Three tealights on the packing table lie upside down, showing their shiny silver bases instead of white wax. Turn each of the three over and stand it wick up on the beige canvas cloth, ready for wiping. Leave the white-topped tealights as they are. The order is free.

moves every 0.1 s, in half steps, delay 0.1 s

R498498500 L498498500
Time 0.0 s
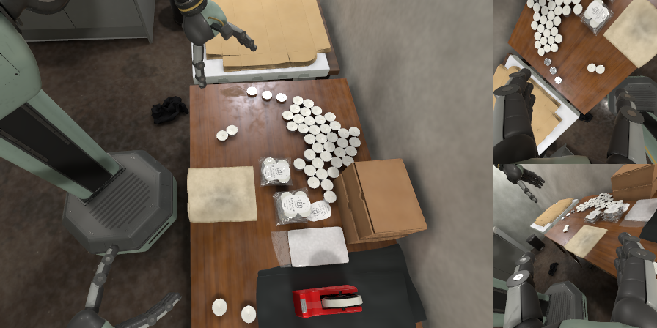C567 R456640249549530582573537443126t500425645i523574647m500574647r477574647e347616211 L492623370536593496427525436126t500576645i523426647m500426647r477426647e437525435

Ri500503499r500503499
Ri500511495r500511495
Ri500517491r500517491
Ri500521487r500521487
Ri500517489r500517489
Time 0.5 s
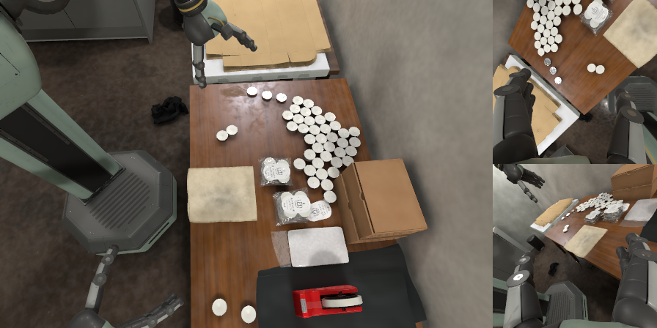C567 R456640249549530582573537443126t500425645i523589639m500574647r477589639e347616211 L492623370536593496427525436126t500576645i523426647m500426647r477426647e437525435

Ri500512492r500512492
Ri500508494r500508494
hold
hold
Li500498499r500498499
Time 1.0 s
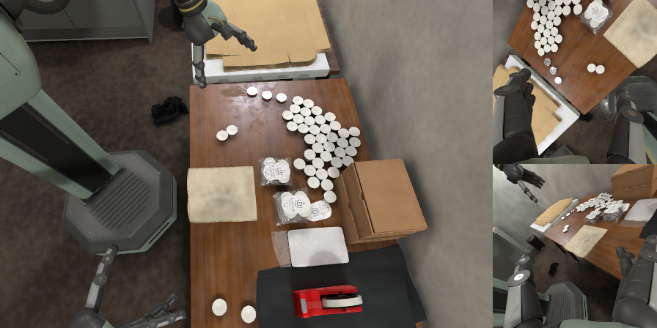C567 R456640249549530582573537443126t500424645i523602629m500574647r477602629e347616211 L492623370536593496427525436126t500576645i523426647m500426647r477426647e437525435

Li500490495r500490495
Li500486493r500486493
Li500480489r500480489
Li500485491r500485491
Li500487491r500487491
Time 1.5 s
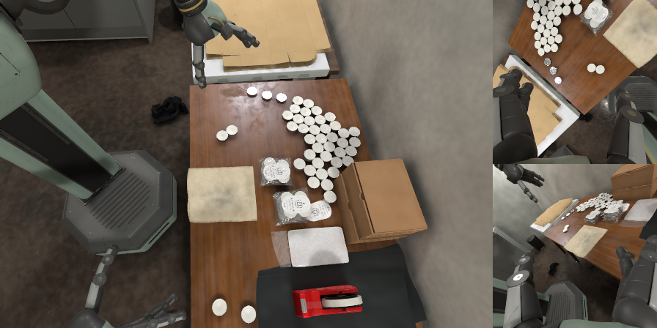C567 R456640249549530582573537443126t500424645i523602629m500574647r477602629e347616211 L492623370536593496427525436126t500576645i523409638m500426647r477409638e437525435

Li500491492r500491492
hold
hold
L498500502500498500500t500496500m500504500
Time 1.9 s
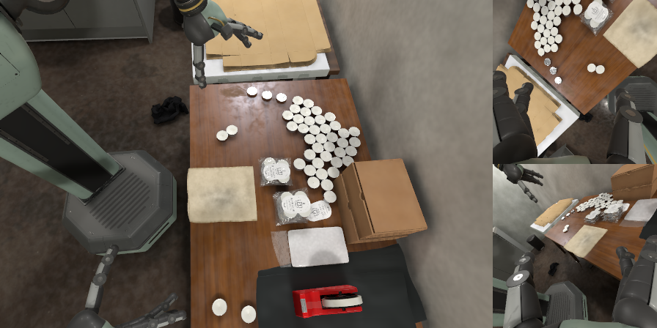C567 R456640249549530582573537443126t500424645i523602629m500574647r477602629e347616211 L492623370536593496427525436126t500576645i523399630m500426647r477399630e437525435

L500502504498494498500t500493500m500508500
L504510508496486496500t500490500m500510500
L512520514494478496500t500489500m500510500
L518530520494472494500t500491500m500510500
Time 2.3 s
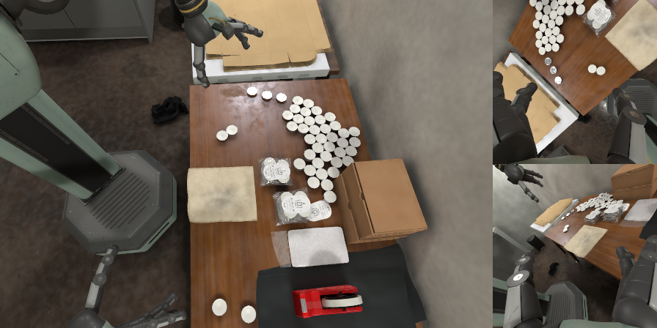C567 R456640249549530582573537443126t500424645i523602629m500574647r477602629e347616211 L492624371537593496431525432118t500569645i523398629m500434647r477398629e438526435

L524538524494468492500t500492500m500511500
L526542524492466492500t500494500m500511500
L528544526492466494500t500494500m500511500
L528544526492466494500t500494499m500511500
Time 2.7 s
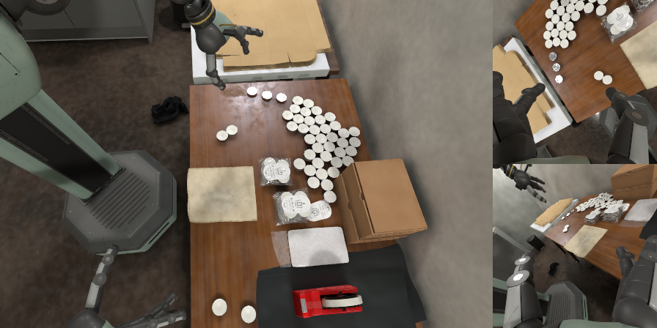C567 R456640249549530582573537443126t500424645i523602629m500574647r477602629e347616211 L499633376542591501452523415093t500559646i523398629m500448647r477398629e446531434

L526542526492466492500t500493499m500511500
L526542526492468492500t500492499m500512500
L528542526492468492500t500491500m500511500
L528544526492466492500t500491500m500505500
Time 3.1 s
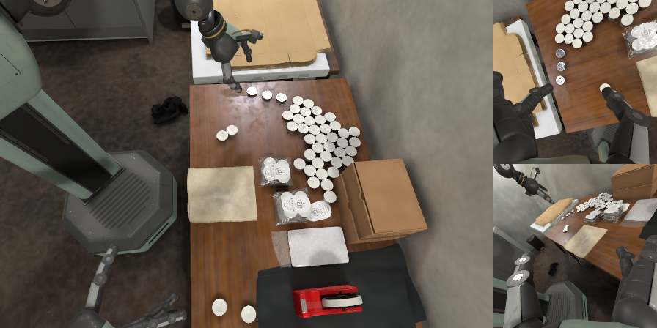C567 R456640249549530582573537443126t500424645i523602629m500574647r477602629e347616211 L504642381545589506473520406076t500552645i523398629m500459647r477398629e451535434

L528542526492466492500t500491500m500504500
L528542526492466492500t500491500
L526544526492466492500t500491500
L526546526492468494500t500499500i500500501m500504499r500500501
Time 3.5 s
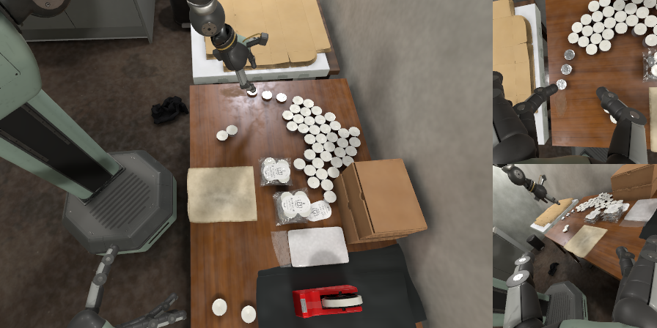C567 R456640249549530582573537443126t500424645i523602629m500574647r477602629e347616211 L512653387547587513503514401058t500542645i523398629m500466647r477398629e460545433

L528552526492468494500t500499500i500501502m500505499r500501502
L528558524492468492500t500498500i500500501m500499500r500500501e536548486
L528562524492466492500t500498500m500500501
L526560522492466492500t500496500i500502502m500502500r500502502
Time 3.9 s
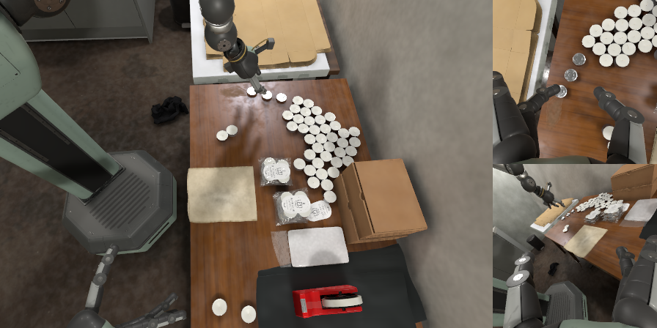C567 R456639250549530582573537443126t500424645i523602629m500574647r477602629e347616211 L519665393547586520528507404053t500539645i523398630m500468646r477398630e467555431

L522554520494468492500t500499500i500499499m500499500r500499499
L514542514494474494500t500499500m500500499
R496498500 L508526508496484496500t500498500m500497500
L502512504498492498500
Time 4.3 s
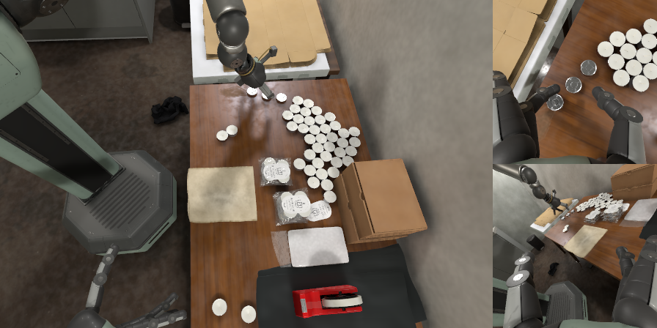C567 R456640250549530582573537443126t500424645i523602629m500574647r477602629e347616211 L523677397545585526548501412052t500537645i523399630m500468646r477399630e472562427

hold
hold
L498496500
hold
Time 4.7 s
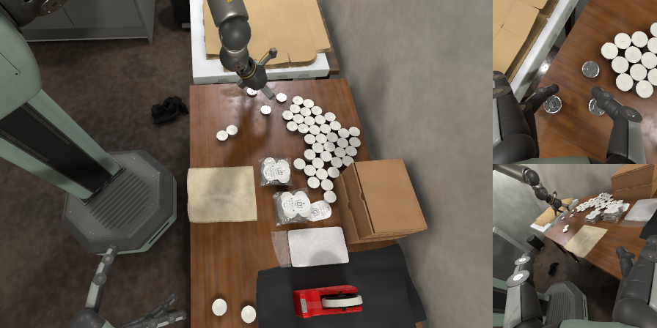C567 R456640249549530582573537443126t500424645i523602629m500574647r477602629e347616211 L524678397545585527550501413052t500536645i523399630m500467647r477399630e472562426

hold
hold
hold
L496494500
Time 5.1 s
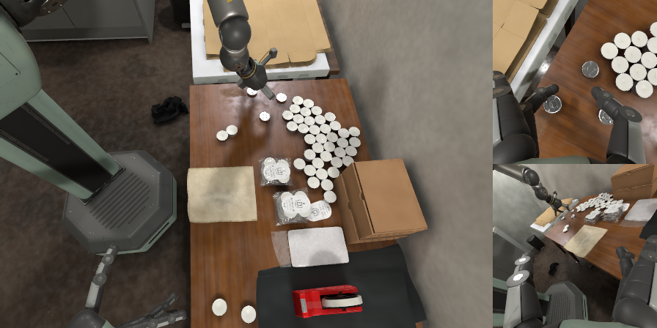C567 R456640249549530582573537443126t500424645i523602629m500574647r477602629e347616211 L524678397545585527550501413052t500536645i523399630m500467647r477399630e472562426

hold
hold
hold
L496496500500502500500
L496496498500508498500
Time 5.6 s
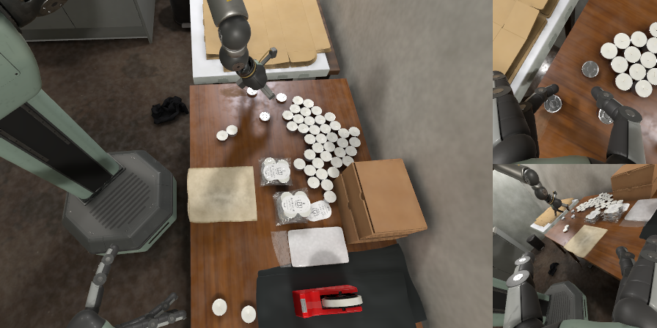C567 R456640249549530582573537443126t500424645i523602629m500574647r477602629e347616211 L524677397545585527550501413052t500536645i523399630m500467647r477399630e472562427

L494498490500518498500
L494498484500526500500
L494498478500532500500
L492498472500534500500
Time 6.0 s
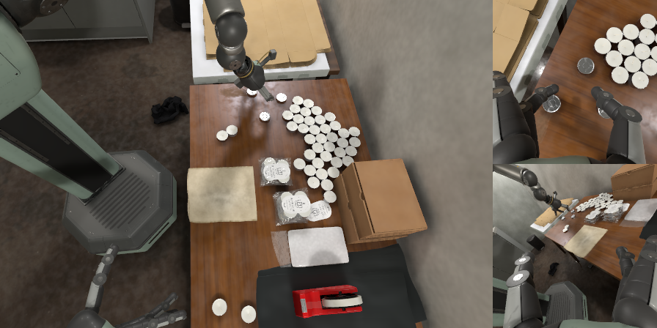C567 R456640250549530582573537443126t500424645i523602629m500574647r477602629e347616211 L523677394549585521539501408052t500536645i523399630m500467647r477399630e470563430

L492498470500536500500
L494498470500536500500
L494496470500534498500
L494496470500534498500
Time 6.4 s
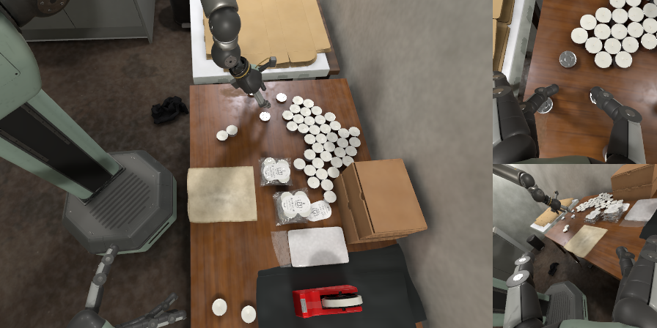C567 R456640249549530582573537443126t500424645i523602629m500574647r477602629e347616211 L522678388552585508514501401052t500536645i523399630m500467647r477399630e467562433

L494498470500536500500
L494498470500536500500
L494498474498534500500
L494498478498532500500
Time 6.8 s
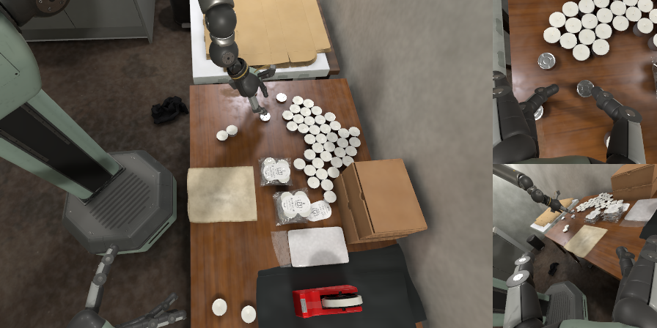C567 R456640249549530582573537443126t500424645i523602629m500574647r477602629e347616211 L521677380553585492484501401052t500536645i523399630m500467647r477399630e465558434

L496496486500524498500
L496498494500514500500
L498498496500506500500
hold
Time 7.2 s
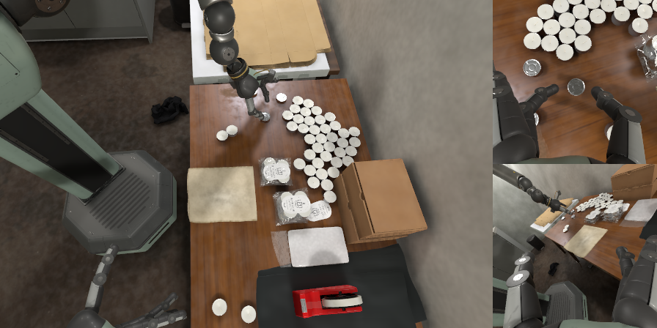C567 R456640250549530582573537443126t500424645i523602629m500574647r477602629e347616211 L521678377551585484469500405052t500536645i523399630m500467647r477399630e465556434

hold
hold
L498502500
L500510500
L502524498500502500500
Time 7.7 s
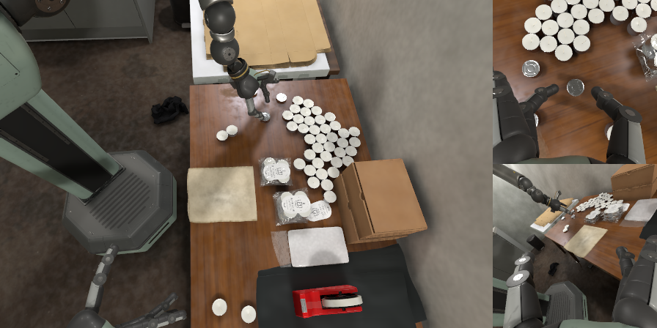C567 R456640250549530582573537443126t500424645i523602629m500574647r477602629e347616211 L521678377551584484469501405052t500536645i523399630m500467647r477399630e465557434

L504536494t500498500m500502500
L502540496t500494500m500505500
L500536498t500491500m500508500
L500522500t500489500m500511500
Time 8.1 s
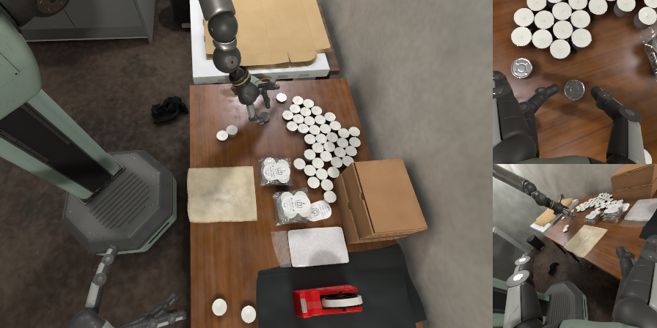C567 R456640249549530582573537443126t500424645i523602629m500574647r477602629e347616211 L522686376551585484468501405046t500533645i523399630m500469647r477399630e465570437

L498508500t500488500m500512500
Lt500497499i500499499m500503499r500499499
Lt500497499i500501501m500503499r500501501
Li500502502m500503498r500502502
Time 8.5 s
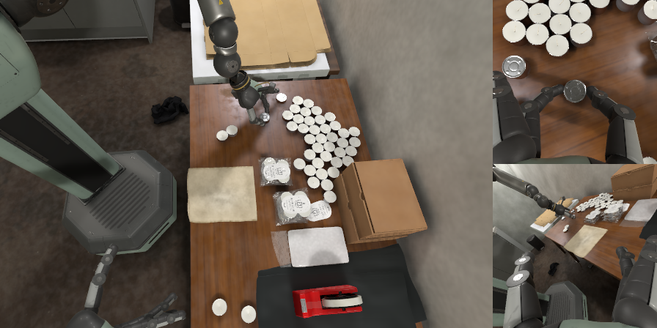C567 R456640249549530582573537443126t500424645i523602629m500574647r477602629e347616211 L522688375551584483468500405035t500527646i523399631m500475647r477399631e465571438

Lt500496499i500503502m500505499r500503502
Rt500502500m500499500
R500498504502500498500t500505500m500495500 L496496504
R502498508504500498500t500508500m500492500 L498486504i500504503r500504503
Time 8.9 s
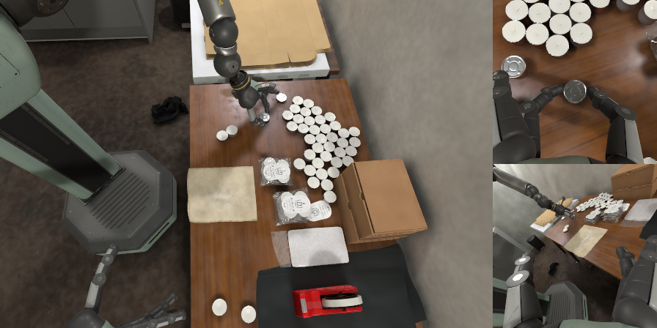C567 R456640249549530582573537443126t500426645i523602629m500573647r477602629e347616211 L522688375551584483468500405034t500527645i523403633m500476647r477403633e465571438

R506498518508502496500t500510500m500490500 L498466500500500500500
R512496526512502492500t500510500m500490500 L496448498496498502500
R516494538516502490500t500509500m500489500 L492440492488498508500
R520492546518502492500t500507499m500489499 L490440486480496512500
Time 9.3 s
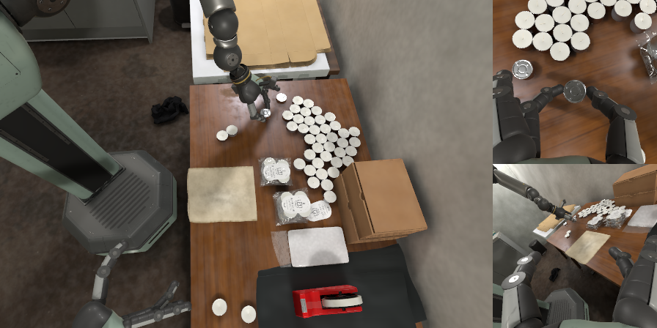C567 R459639255551520584575538445104t500438646i523602629m500559647r477602629e348622214 L522679375549585480469495405034t500527645i523406636m500475647r477406636e465559435

R524492548516504492500t500506499m500489499 L486446478474496514500
R526492548516504490500t500506500m500490500 L482452472470494518500
R526492550518504490500t500507500m500489500 L480454466468494518500
R524494550518502490500t500508500m500489500 L478454462466496518500
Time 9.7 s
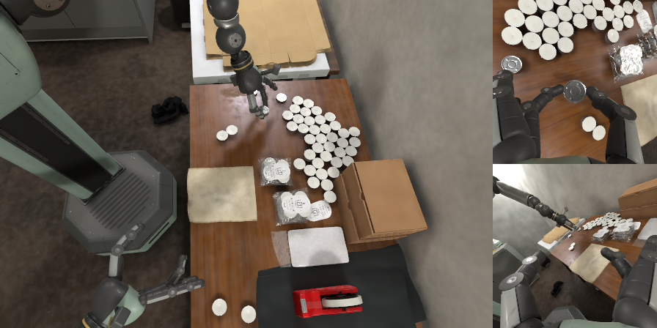C567 R466637266554506584576540449084t500444645i523602629m500546647r477602629e350631221 L518668368539585464476472407034t500527645i523406636m500475647r477406636e460550436

R524492548516502490500t500509500m500488500 L478456464468496518500
R524492548516504492500t500509500m500495500 L480456464468494518500
R524494550516504492500t500509500m500495500 L480456462468494518500
R526494550518502490500t500509500m500496500 L478454462468496518500
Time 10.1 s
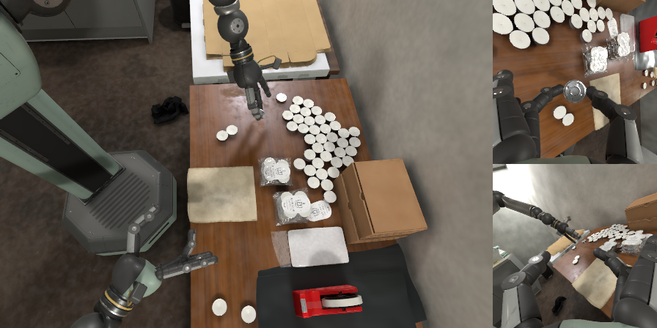C567 R471636276555492583578541452066t500454645i523602629m500537646r477602629e354638228 L514659360530579446485448416034t500527645i523406636m500475647r477406636e455548439

R526492548518502490500t500509500 L478456464468496518500
R524492548516504492500t500505500 L480458464468494518500
R524492550516504492500t500504500 L478458462466494518500
R524494550516504490500t500501500 L478456462468496518500
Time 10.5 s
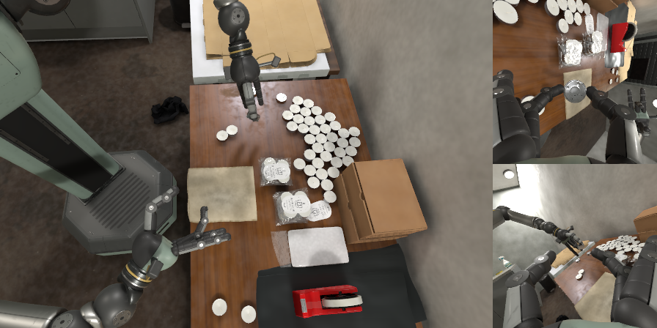C567 R477634286556480580579541455056t500460645i523602629m500534647r477602629e358643235 L510651353523569431496430429034t500527645i523406636m500475647r477406636e453548442

R526494550516502490500t500503499i500499501m500495499r500499501e526516540 L478458462468496518500
R527492552518502490500t500501500i500500499m500499500r500500499 L476458462468494516500
R529492554518504492500m500499500 L476458458466494518500
R529492558516504492500t500503500m500502501 L476458456468496518500
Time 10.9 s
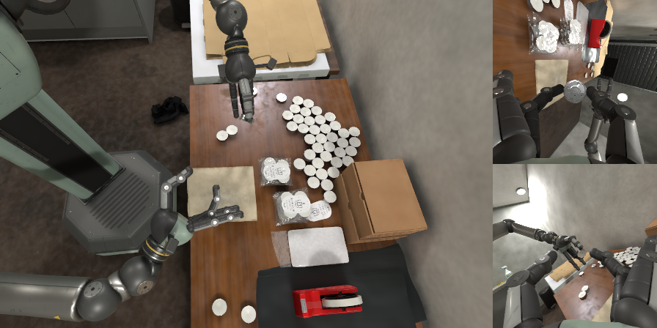C567 R484632298555464575582541460052t500462645i523600631m500532646r477600631e365648248 L505640343517551416511414450034t500527645i523406636m500475647r477406636e450553445

R531492562516502492500i500504496m500502500r500504496 L474460454468496518500
R531492566516502490500i500504496r500504496 L474460454468494516500
R529492562516504490500t500501500i500504496r500504496 L476464454468494516500
R525492552516504492500i500504496r500504496 L478470462470496516500
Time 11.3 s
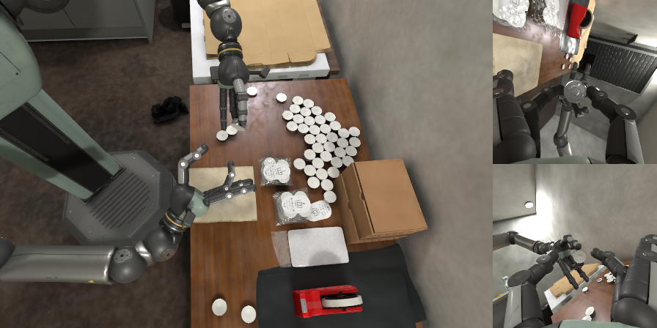C567 R491631310553453570584540463051t500465645i523599632m500533646r477599632e372649257 L501633334515535407523408469034t500527645i523406636m500475647r477406636e451557447

R516496538512502494500i500504496r500504496 L482478472478496512500
R508498522i500504496r500504496 L488488484486498508500
R500496508502502498500 L492494492
R498496502 L496498496
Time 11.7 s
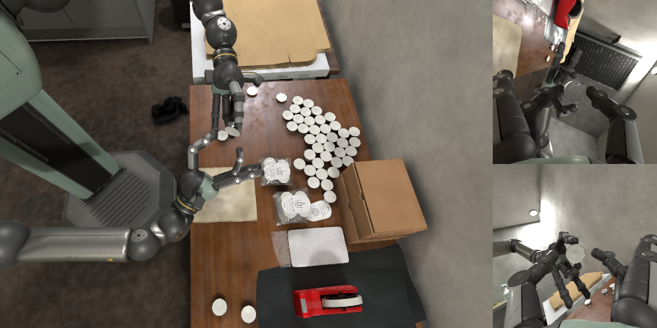C567 R494630317553446566585539464051t500465645i523599632m500534646r477599632e377649266 L498629329515522404531407484034t500527645i523406636m500475647r477406636e453564448

R498498500502500500500
Ri500504496r500504496
R496498500
hold
Ri500504496r500504496
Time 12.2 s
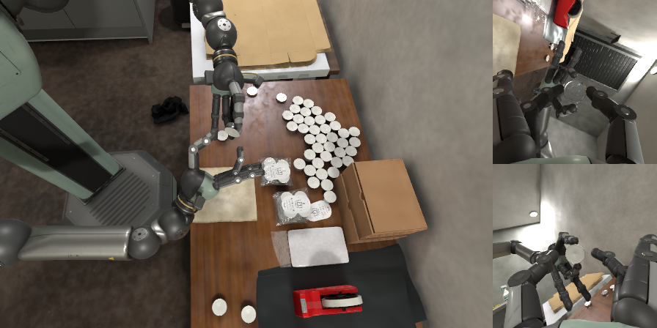C567 R494630317553445565585540465051t500465645i523599633m500534646r477599633e377649266 L498629329515522404531406484034t500527645i523406636m500475647r477406636e453564448

hold
R496496500
R494496500i500504496r500504496
hold
R496498498
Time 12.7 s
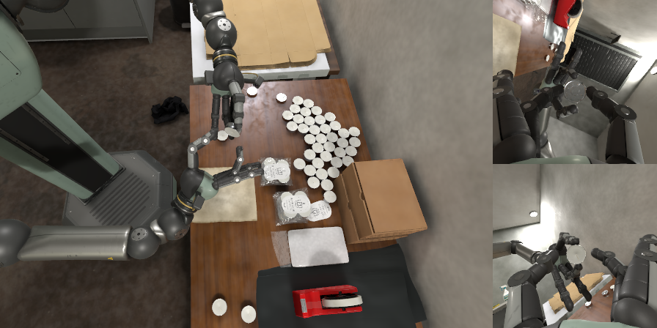C567 R494630317553446565585540465051t500465645i523598633m500534646r477598633e377650266 L498629329515522404531406483034t500527645i523406636m500475647r477406636e453564448

hold
Ri500504496r500504496
R498498502
R500496506
R502496514i500506494r500506494
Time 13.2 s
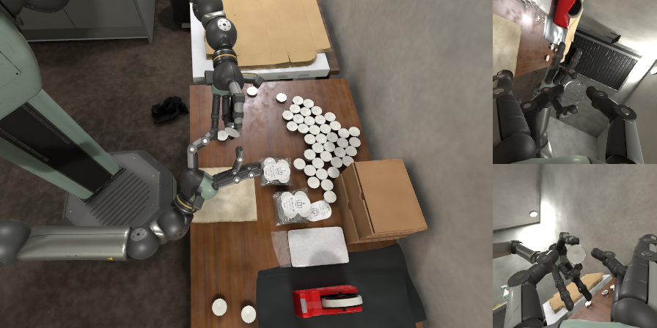C567 R494630318553445565585540465051t500465645i523598633m500534646r477598633e377649267 L498629329515522404531406483034t500527645i523406636m500475647r477406636e453564448

R508496524
R510496528t500504500i500505496m500497500r500505496
R508496528t500507500m500493500
R504498520t500510500m500490500
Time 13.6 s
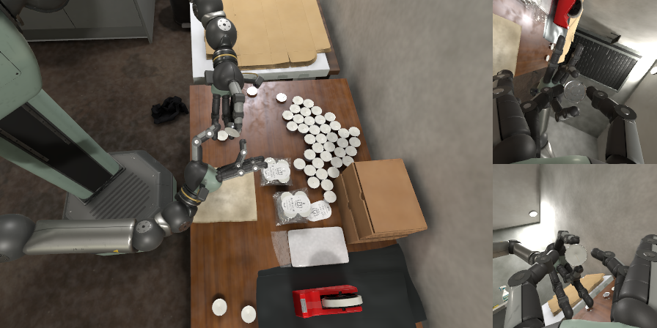C567 R497630323553445565585540465047t500467645i523601631m500531646r477601631e380648270 L498629329515522404531406483034t500527645i523406636m500475647r477406636e453564448

R500498508498500500500t500512500m500489500 L496498498
Rt500512500m500489500
R496496500t500501499i500499501m500498499r500499501
Rt500499499i500497502r500497502
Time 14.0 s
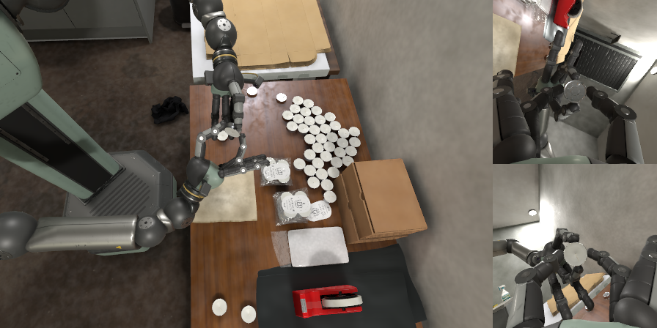C567 R497630324553446566585540464033t500475646i523603629m500526648r477603629e380648270 L498629329515522404531406483034t500527645i523406636m500475647r477406636e453564448

Ri500496503r500496503
Rt500503499i500496503m500494499r500496503
Ri500494504r500494504
Lt500498500i500501500m500504499r500501500
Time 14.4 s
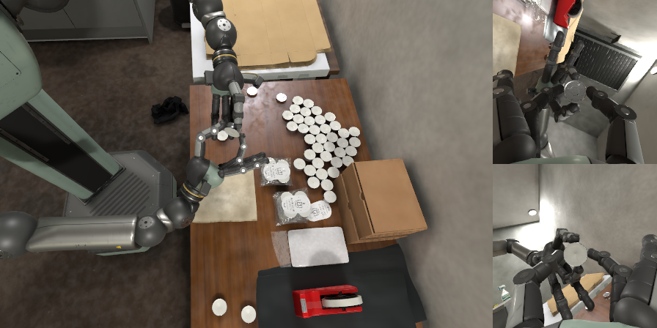C567 R497630324553446566585540464034t500474645i523597633m500526646r477597633e380648270 L498629329515522404531406483034t500527645i523406636m500475647r477406636e453564448

R496500500i500496503r500496503 L498500500t500499500i500501500m500501500r500501500
R496502500 L498504500t500501500i500499500m500499500r500499500
R496506500 L496506500
R498506500i500499501r500499501 L496508500t500501500m500499500
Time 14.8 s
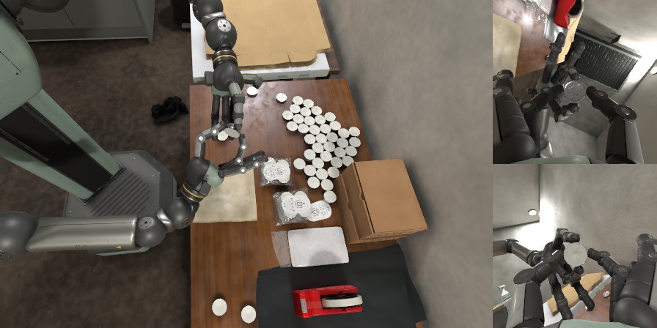C567 R497631324553446566585539464034t500474645i523594636m500526647r477594636e380648270 L498630329515522404531406484036t500528645i523405636m500474647r477405636e453564448

R498508500 L498508500t500501500m500499500
R496508498 L498508502t500504500m500497500
R492504492 L502504512500500498500t500507500i500498498m500493500r500498498
R490502484496500502500 L508502524502500496500t500507500i500496497r500496497
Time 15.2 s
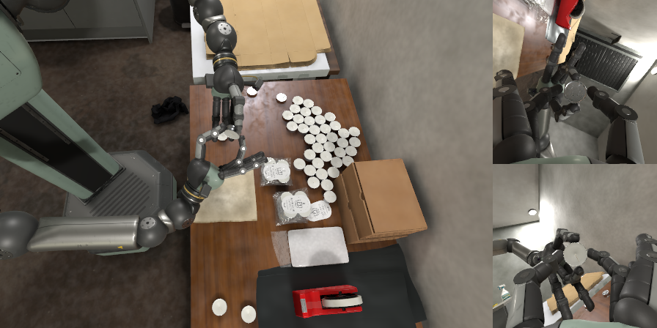C567 R497633324553446566585539464034t500474645i523593637m500526647r477593637e380648270 L498632330515522404531406484042t500531645i523405636m500471647r477405636e454565447

R488506480488502508500 L516504540510504492500t500505500i500493494r500493494
R488512478482506514500 L523508552518508486500
R490518484476508516500e466514466 L525514556522510480500t500501500i500494494r500494494
R492522492472508518500e470508464 L525522554524510478500i500496496r500496496
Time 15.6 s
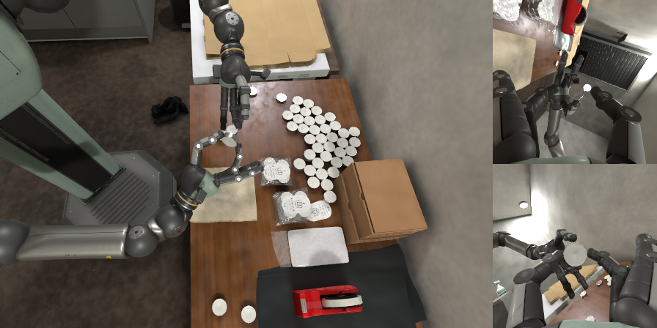C567 R495636320560460570580542456034t500474645i523593637m500526647r477593637e374651264 L503635340513531406520406472051t500535645i523401633m500467647r477401633e451559447

R494524496472508520500 L527526552526510478500
R494526498472508520500 L528526550528510478500
R494528498472508520500 L526526550528512478500
R494526498472506520500 L524526550526512478500r500494494
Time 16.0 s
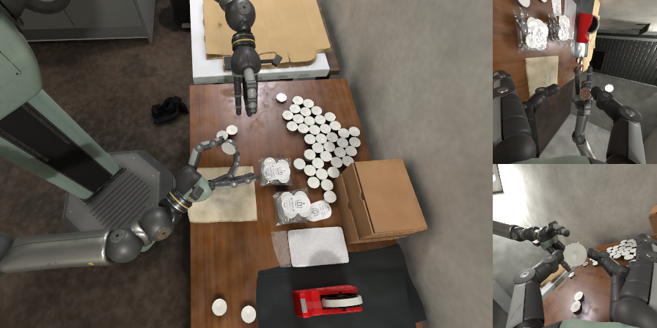C567 R495641320567481572571543444034t500474645i523593637m500526647r477593637e370652260 L509641350512545412504411455051t500535645i523402633m500467647r477402633e451555446

R496526500470506520500 L524526550526510478500
R496526498470508520500 L526526548526510478500
R496526500472508520500 L526528548526510478500r500496496e514480480
R496526500472508520500 L526528550528510478500i500496496e516482478
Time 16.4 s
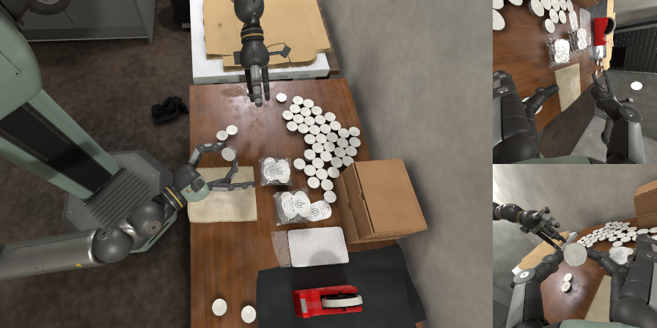C567 R494649319572511568560539430034t500474645i523593637m500526647r477593637e368650254 L516648362514561422483424438051t500535645i523402633m500467647r477401632e453549442

R496526500470508520500 L524528550528512478500
R496526500470508520500 L524526548526512478500
R496526502472508520500 L524526548526510478500
R498526500472508520500 L524526548526510478500r500496496
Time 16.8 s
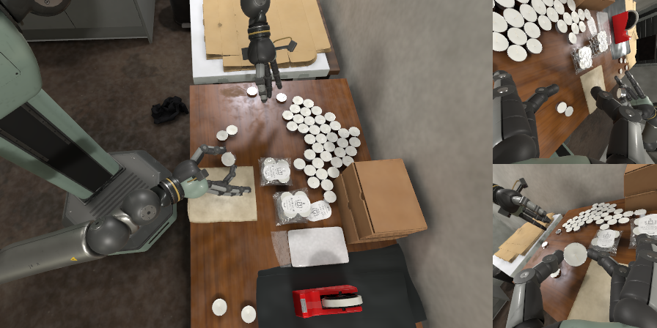C567 R494655319573533560551532420034t500474645i523593637m500526647r477593637e370648252 L521654372518571432468439428051t500535645i523403634m500467647r477402633e454547439

R496528502470508520500e536472496 L524528550526510478500i500496496
R498528502470508520500e540472502 L524530548526510478500
R498532502470508520500e538480522 L522536548528510476500
R498538502472508520500e534490538 L524540550528510476500r500496496
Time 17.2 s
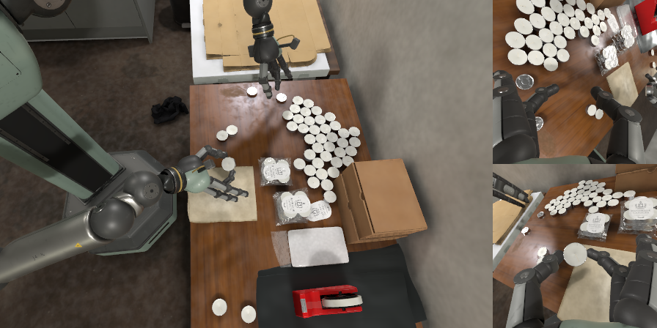C567 R494664319569558544541519411034t500474645i523593637m500526647r477593637e379642253 L528663384527580447452463420051t500535645i523403634m500467647r477402633e458546435

R498544502472508520500e532496548 L524544550526510478500
R498548502470508520500e533496552 L522548548526512478500i500496497
R498546504472508520500e536488548 L520546542526512478500
R498540504474506518500e534486548 L516542534524510480500r500494494
